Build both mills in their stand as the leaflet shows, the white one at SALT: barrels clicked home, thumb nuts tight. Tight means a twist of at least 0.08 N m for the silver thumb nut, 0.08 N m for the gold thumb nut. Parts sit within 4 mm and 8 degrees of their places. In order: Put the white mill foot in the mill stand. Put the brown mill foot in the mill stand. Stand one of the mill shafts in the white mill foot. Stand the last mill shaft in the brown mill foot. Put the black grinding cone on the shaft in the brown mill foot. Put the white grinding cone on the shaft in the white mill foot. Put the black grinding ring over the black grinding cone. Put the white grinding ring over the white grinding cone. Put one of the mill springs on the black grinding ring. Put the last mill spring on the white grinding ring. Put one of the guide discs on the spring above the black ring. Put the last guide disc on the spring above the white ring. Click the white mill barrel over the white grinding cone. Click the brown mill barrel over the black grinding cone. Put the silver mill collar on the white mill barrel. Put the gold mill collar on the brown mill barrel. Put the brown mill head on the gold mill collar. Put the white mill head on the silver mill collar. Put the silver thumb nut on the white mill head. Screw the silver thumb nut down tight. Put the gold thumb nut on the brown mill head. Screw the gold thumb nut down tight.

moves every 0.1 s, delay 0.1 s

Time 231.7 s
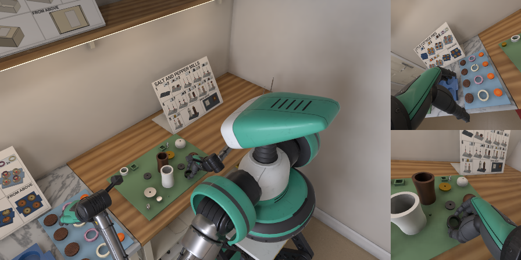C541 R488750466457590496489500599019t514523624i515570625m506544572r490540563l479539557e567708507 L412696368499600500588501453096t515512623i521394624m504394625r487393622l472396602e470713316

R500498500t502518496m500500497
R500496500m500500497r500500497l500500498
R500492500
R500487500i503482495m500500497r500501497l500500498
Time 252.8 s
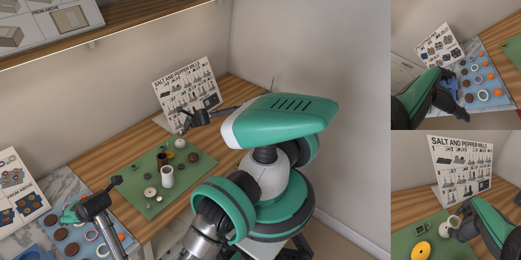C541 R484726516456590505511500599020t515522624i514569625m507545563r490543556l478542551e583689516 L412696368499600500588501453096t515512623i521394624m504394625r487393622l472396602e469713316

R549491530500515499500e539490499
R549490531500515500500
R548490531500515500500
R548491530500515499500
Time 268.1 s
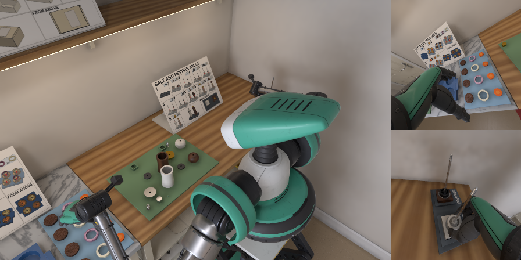C541 R593743593490594534596500528020t515522624i515569625m507545563r490543556l478542551e627682505 L412696368499600500588501453096t515512623i521394624m504394625r487393622l472396602e470713316

R500488500
R500488500
hold
R500497500
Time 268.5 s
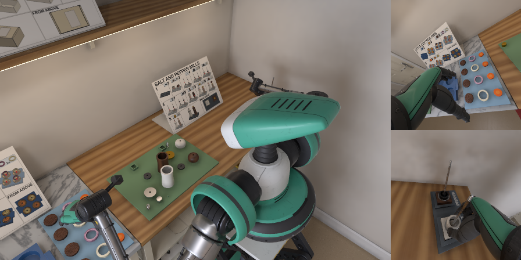C541 R593739593490594533596500528020t516522624i515569625m507545563r490543556l478542551e628681505 L412696368499600500588501453096t515512623i521394624m504394625r487393622l472396602e470713316

hold
hold
Rt500519495
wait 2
R501501500501500506500
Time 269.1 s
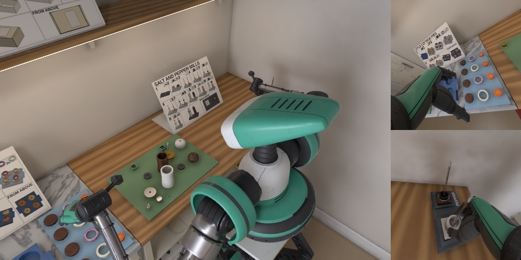C541 R593739593490594533596501528020t516522624i515569625m507545563r490543556l478542551e628681505 L412696368499600500588501453096t515512623i521394624m504394625r487393622l472396602e470713316

R502504499501500512500
R504504499501501514500
R503505499501501514500
R502505499501500509500
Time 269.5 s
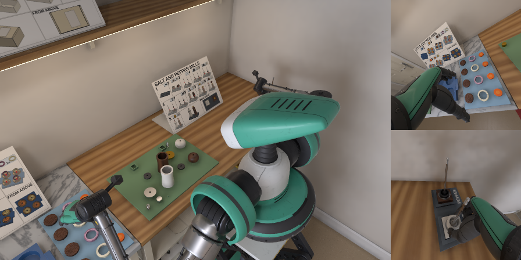C541 R593740592478591534595513528020t515522624i515569625m507545563r490543556l478542551e631678503 L412696368499600500588501453096t515512623i521394624m504394625r487393622l472396602e470713316

R501505499
R502504500
R503503501500500499500
R502504501501500494500
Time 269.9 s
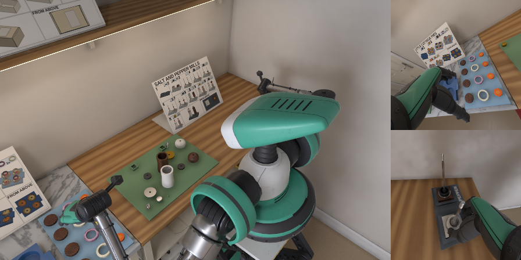C541 R594741592470589535594520528020t515522624i515569625m507545563r490543556l478542551e633676501 L412696368499600500588501453096t515512623i521394624m504394625r487393622l472396602e470713316

R499505500503500489500
R496504499504500487500
R496504499503500489500
R497502500502500494500
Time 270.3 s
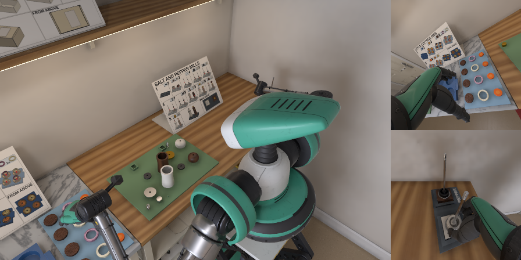C541 R594743592482591538595507529020t515521624i515569625m507545563r490543556l478542551e631679503 L412696368499600500588501453096t515512623i521394624m504394625r487393622l472396602e470713316

R498502500
hold
hold
hold
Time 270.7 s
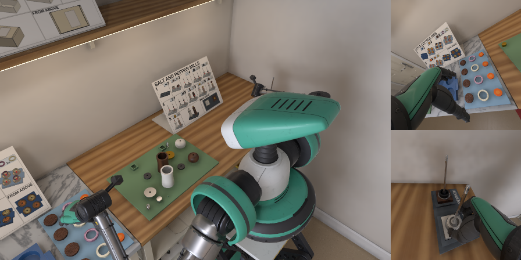C541 R593743592486591540596502529020t515522624i515569625m507545563r490543556l478542551e630680504 L412696368499600500588501453096t515512623i521394624m504394625r487393622l472396602e470713316

Rt500510498i501491498
Rt500499500i500499500
Ri500501500
Rt500498500i500501500
Rt500498500i500502500
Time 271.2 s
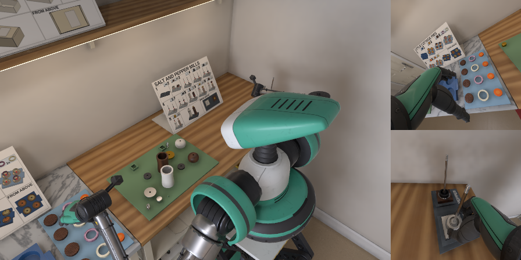C541 R593743592486591540596502529023t515520624i515571625m507545563r490543556l478542551e630680504 L412696368499600500588501453096t515512623i521394624m504394625r487393622l472396602e470713316

Rt500497500i500502500
Rt500492500i500509500m500499504r500498504l501498502
Rt499492500i500510500m500499506r500499504l500499503
Rt499496500i500510500m500500506r500498507l501498505
Ri500507500m500500506l500499504
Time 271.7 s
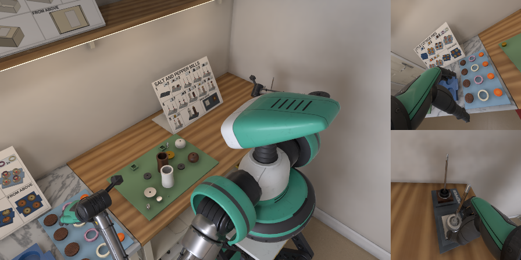C541 R593744592486591540596502529033t515513624i515578625m507544567r490541559l478541553e630680504 L412696368499600500588501453096t515512623i521394624m504394625r487393622l472396602e470713316

R501494500t500501500i500505500m500499505r500500503
R500482500i500499500r500500502l500500502
R500466500i500496500m499500502r500500502
R500453500l501500502
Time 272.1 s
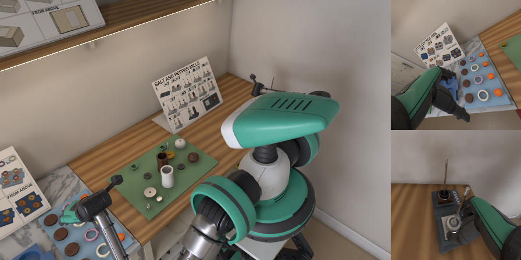C541 R593741592486591540596502529036t515513624i515584625m507543573r490541564l478540557e630679503 L412696369499600500588501453096t515512623i521394624m504394625r487393622l472396602e470713316

R500445500m500500501r500500502
R500442500
R497443499
R492444498500498500500
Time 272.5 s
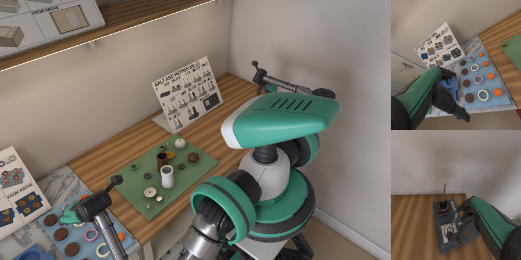C541 R593719592486591540596502529034t515513624i515581625m506543574r490541566l479540559e632676502 L412696368499600500588501453096t515512623i521394624m504394625r487393622l472396602e470713316

R482451495500493500500
R469461490500488500500
R458476486500484500500
R453493485500482500500
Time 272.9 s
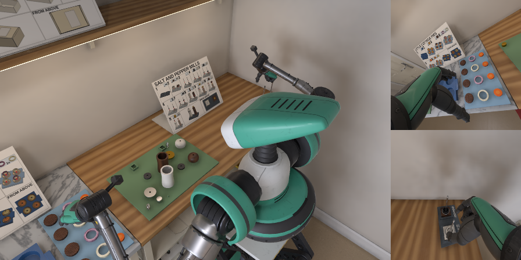C541 R586698590483591538593502538034t515513624i515581625m506543574r490541566l479540559e630676504 L412696368499600500588501453096t515512623i521394624m504394625r487393622l472396602e470713316

R451506484500481500500
R450513484501480500500
R450516483501480500500
R451517482500481500500e492504505
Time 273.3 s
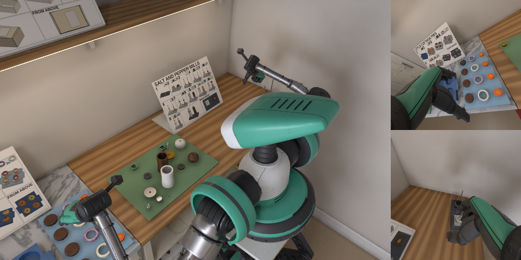C541 R565699583474591533579501561034t515513624i515581625m506543574r490541566l479540559e627678506 L412696368499600500588501453096t515512623i521394624m504394625r487393622l472396602e470713316

R452516481500481501500
R452515480500480501500
R453517479500480500500
R453517478500480500500
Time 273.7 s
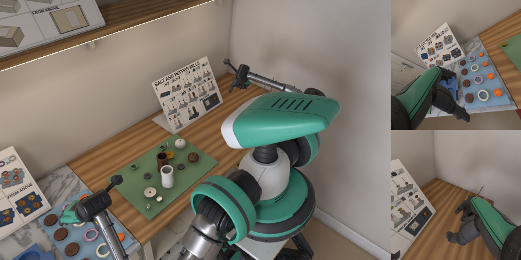C541 R544706574465591525559500581034t515513624i515581625m506543574r490541566l479540559e623680508 L412696368499600500588501453096t515512623i521394624m504394625r487393622l472396602e470713316

R453517477500481501500
R454517476500481501500
R455517475500480501500e484507506
R456517474500480501500
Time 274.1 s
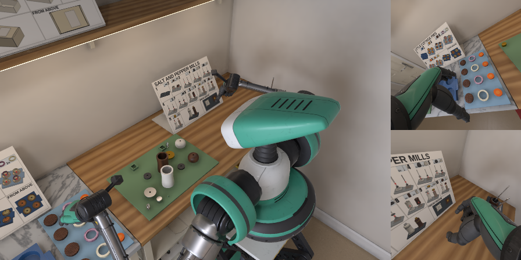C541 R524713564460591514534500594034t515513624i515581625m506543574r490541566l479540559e617685511 L412696368499600500588501453096t515512623i521394624m504394625r487393622l472396602e470713316

R457517473500481501500
R457518471500481501500
R457518471500481501500
R458519470500481500500
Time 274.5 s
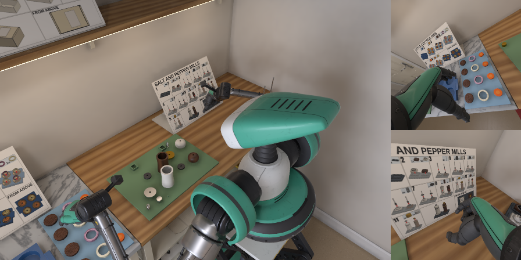C541 R506720552457590502506500600034t515513624i515581625m506543574r490541566l479540559e609689513 L412696368499600500588501453096t515512623i521394624m504394625r487393622l472396602e469713316

R459519468500481500500
R459518467500480501500e477511502
R459518466500480501500e476510501
R459519466500481501500
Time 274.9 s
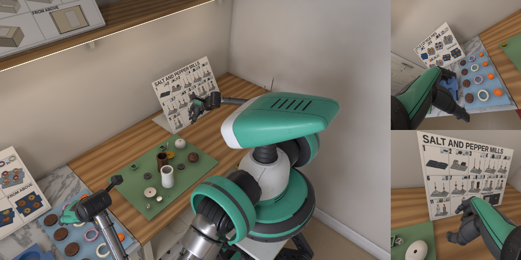C541 R488728538458590490478500597034t515513624i515581625m506543574r490541566l479540559e599695514 L412696368499600500588501453096t515512623i521394624m504394625r487393622l472396602e469713316

R460519466500481501500
R461519466500481501500
R465516470500484501500
R474512478500488501500
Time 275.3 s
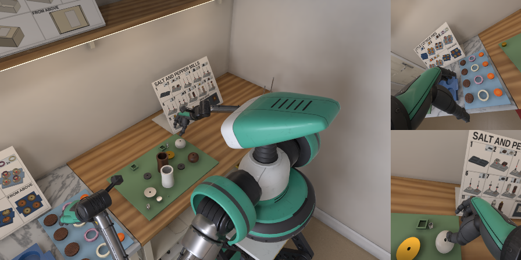C541 R471736523462590479451500587034t515513624i515581625m506543574r490541566l479540559e587700513 L412696368499600500588501453096t515512623i521394624m504394625r487393622l472396602e470713316

R484507487500492500500
R494503495
R499500499
hold
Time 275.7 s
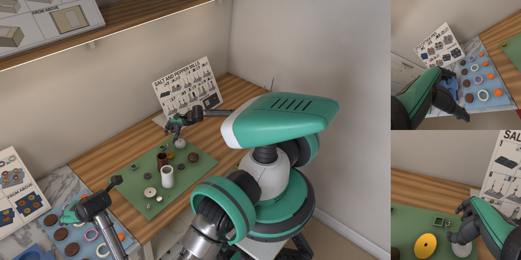C541 R463740517465590474440500580034t515513624i515581625m506543574r490541566l479540559e581703512 L412696368499600500588501453096t515512623i521394624m504394625r487393622l472396602e470713316

hold
hold
Rt500505500i500494500
Rt500511500i500489500
Rt500512500i500489500
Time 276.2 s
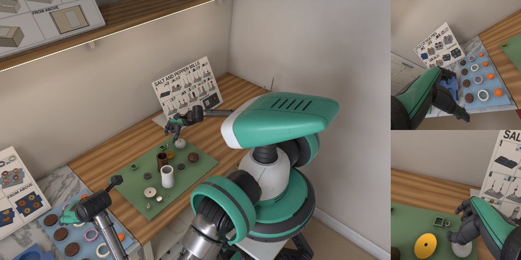C541 R463740517465590474441500580030t515515624i515577625m506543574r490541566l479540559e581703512 L412696368499600500588501453096t515512623i521394624m504394625r487393622l472396602e470713316

Rt501507499i501493499m500500499r500500499
Rt500498500i500499500m499500500r500499500
Rt500501500i500499500
Rt501510498i501489498m500500499r500500499l500500499
Rt500500501i500499500m501500500r500501500l500499501
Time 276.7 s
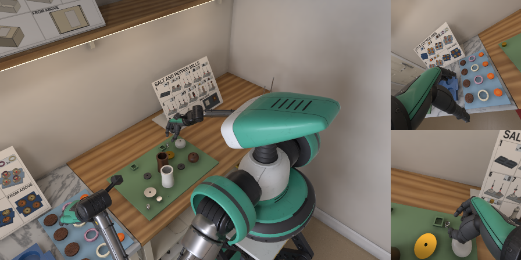C541 R463740517465590474441500581019t515522624i515569625m506543574r490540566l479540559e581703512 L412696368499600500588501453096t515512623i521394624m504394625r487393622l472396602e470713316

Rt500502500i500498500l500500501
Rt499497501i499505501m500500501r500500501
R498503499
R494510496e495502499
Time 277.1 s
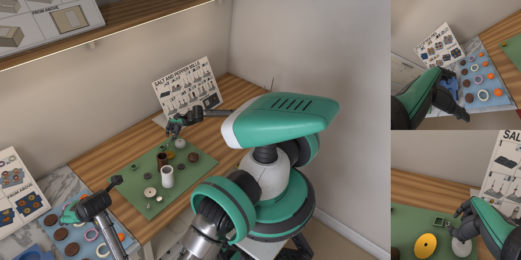C541 R463740517465590474441500581013t515526624i516566625m507543574r490541566l478539560e581703512 L412696368499600500588501453096t515512623i521394624m504394625r487393622l472396602e470713316

R492515494e493504498
R493516495499500501500e494506497
R495514496
R498512498
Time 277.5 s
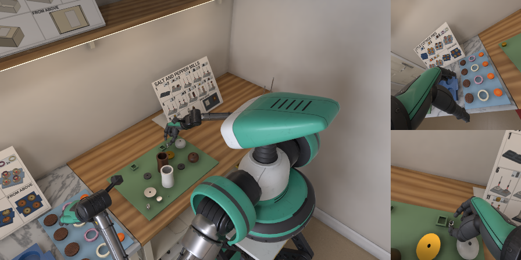C541 R461745515465590474441500580015t515526624i515568625m506543574r490540566l478539560e578704511 L412696368499600500588501453096t515512623i521394624m504394625r487393622l472396602e469713316

R500508499
hold
hold
hold
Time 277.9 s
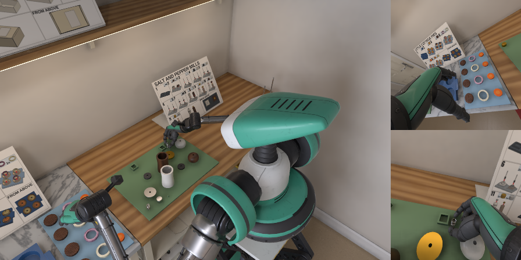C541 R460749514464589473441500580015t515526624i515568625m506543574r490540566l478539560e578706510 L412696368499600500588501453096t515512623i521394624m504394625r487393622l472396602e469713316

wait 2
Rt500505500i500497500
hold
Ri500496500
Rt500504500i500496500
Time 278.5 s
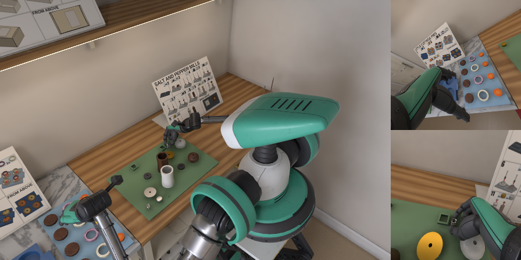C541 R460749514464589473441500580009t515530624i515565625m506543574r490540566l478539560e578706510 L412696368499600500588501453096t515512623i521394624m504394625r487393622l472396602e470713316

hold
Rt500504500i500496500
Rt500504500i500496500
Rt500504500i500496500
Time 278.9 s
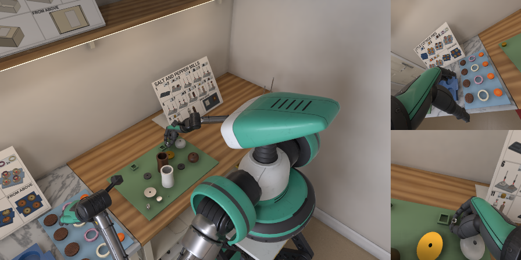C541 R460749514464589473441500580004t515533624i516562625m506543574r490540566l478539560e578706510 L412696368499600500588501453096t515512623i521394624m504394625r487393622l472396602e470713316

Rt500500499i500499500
Rt500503499i500497499m500500498r500500498l501500498
Rm500500497r500500497
Rt500504499i500496499m500500497r500500497l500500497
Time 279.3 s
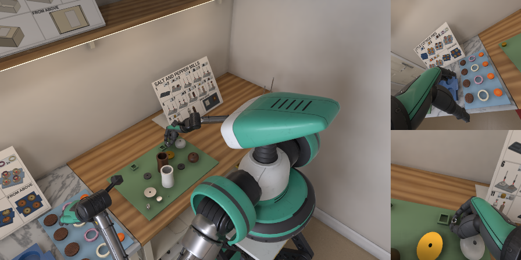C541 R460749514464589473441500580002t515534624i516560625m506543573r490540565l479539559e578706510 L412696368499600500588501453096t515512623i521394624m504394625r487393622l472396602e470713316

Rm500500497r500500497
Rm500500497l500500498
R500498500r500501498
R500495500
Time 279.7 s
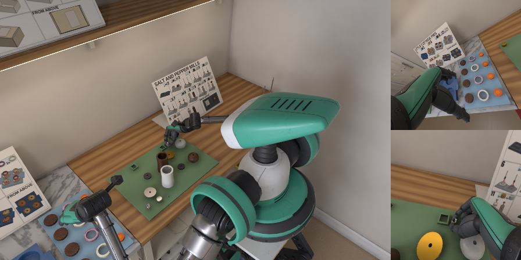C541 R460749514464589473441500580002t515534624i516559625m507544570r490540562l478540556e578706510 L412696368499600500588501453096t515512623i521394624m504394625r487393622l472396602e470713316

R500491500
R500487501
R500482501
R500478500
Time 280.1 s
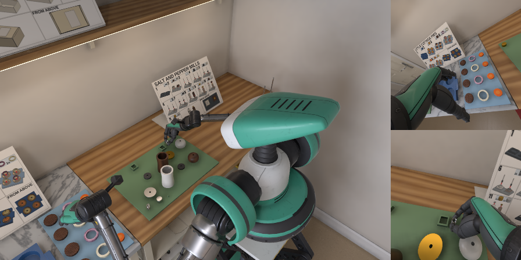C541 R460745514464589473441500580002t515535624i516559625m507543569r490541561l479540556e578705511 L412696368499600500588501453096t515512623i521394624m504394625r487393622l472396602e470713316

R500481499
hold
hold
hold
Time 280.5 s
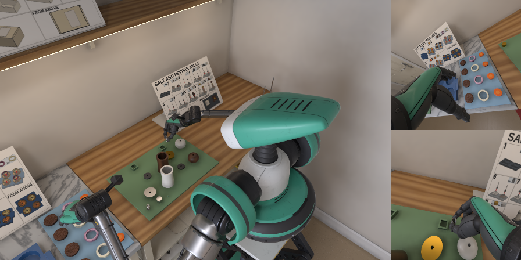C541 R460739514464589473441500580002t515535624i516559625m507543569r490541561l479540556e578703512 L412696368499600500588501453096t515512623i521394624m504394625r487393622l472396602e470713316

hold
R508496509500503500500
R516493520500506500500
R526490531500509500500e522490505
R533489538500512500500e527489505
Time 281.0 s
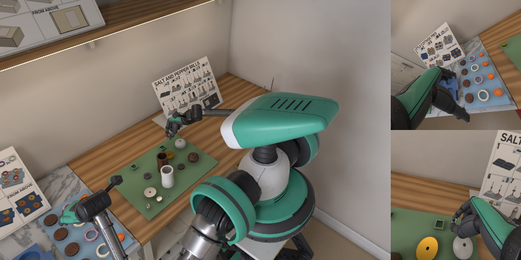C541 R463737518463589475444500583002t515535624i516559625m507543569r490541561l479540556e581702512 L412696368499600500588501453096t515512623i521394624m504394625r487393622l472396602e469713316

R536486542500513500500e529488504
R536487542500513500500e527489503
R535486542500513500500e525488502
R535487542500513499500e523489501
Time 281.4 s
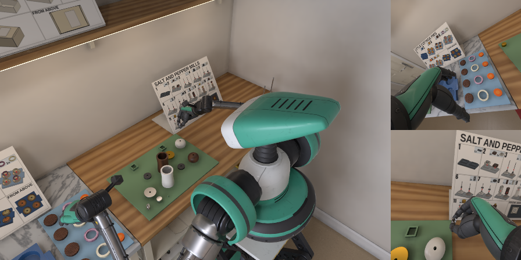C541 R475733533459589481458500591002t515535624i516559625m507543569r490541561l479540556e592697514 L412696368499600500588501453096t515512623i521394624m504394625r487393622l472396602e470713316

R536486542500513499500e522488500
R537487541500513500500
R537487541500513500500
R538488540500514500500
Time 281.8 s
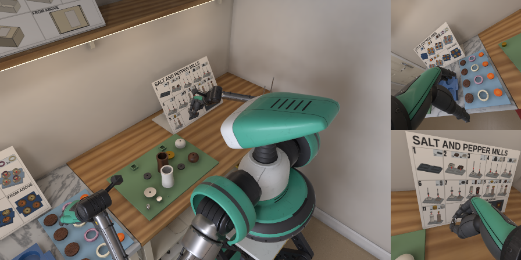C541 R490728551457590489476500597002t515535624i516559625m507543569r490541561l479540556e602693514 L412696368499600500588501453096t515512623i521394624m504394625r487393622l472396602e469713316

R540487538500514500500
R542487537500514499500
R543488535500513499500
R544488533501513500500
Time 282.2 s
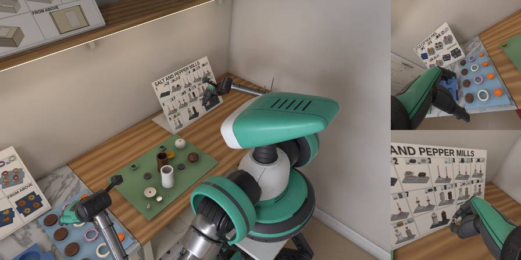C541 R509722570455589499498501600002t515535624i516559625m507543569r490541561l479540556e610689513 L412696368499600500588501453096t515512623i521394624m504394625r487393622l472396602e469713316

R546488531501514500500
R547489529500514500500t501504500
R548490527500514500500
R549490525500514500500
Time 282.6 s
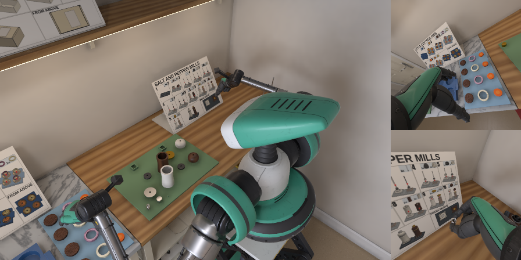C541 R528717584456589508517500598002t515534624i516559625m507543569r490541561l479540556e617685510 L412696368499600500588501453096t515512623i521394624m504394625r487393622l472396602e469713316

R550490523500514499500
R551490522500514499500
R552490519500514500500
R553491517500514500500
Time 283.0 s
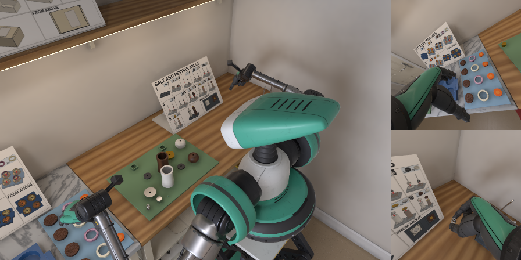C541 R549713594459590516537500593002t515535625i516560626m507543569r490541561l479540556e624681507 L412696368499600500588501453096t515512623i521394624m504394625r487393622l472396602e469713316

R554492515500513500500
R554492514500513500500
R554492514500514499500
R554492513500514499500
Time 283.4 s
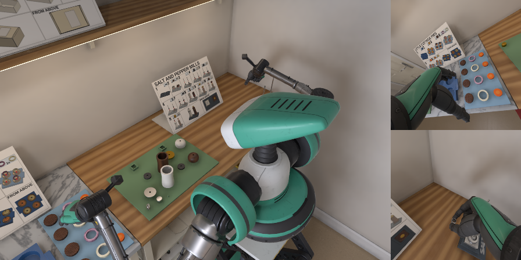C541 R572709601462589524554501584002t515535625i516560626m507543569r490541561l479540556e631676503 L412696368499600500588501453096t515512623i521394624m504394625r487393622l472396602e469713316

R554492513500513500500
R554492513500513500500
R553492513500513500500
R551493512501513499500
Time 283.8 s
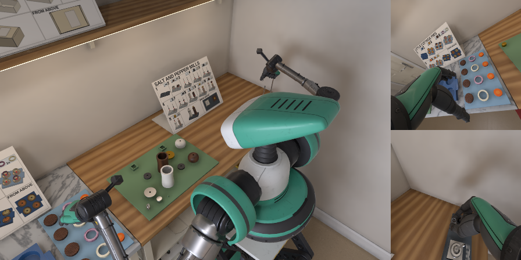C541 R595706607467589531570501572002t515535625i516560626m507543569r490541561l479540556e635673500 L412696368499600500588501453096t515512623i521394624m504394625r487393622l472396602e469713316

R541494509501511499500
R528496506500507499500
R514498503500504500500
R505499501
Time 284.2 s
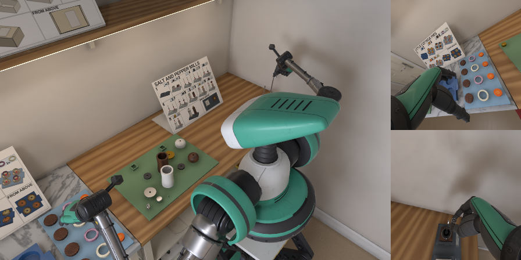C541 R612704612473589535580500560002t515535625i516560626m507543569r490541561l479540556e635672500 L412696368499600500588501453096t515512623i521394624m504394625r487393622l472396602e469713316

hold
hold
hold
R496501504
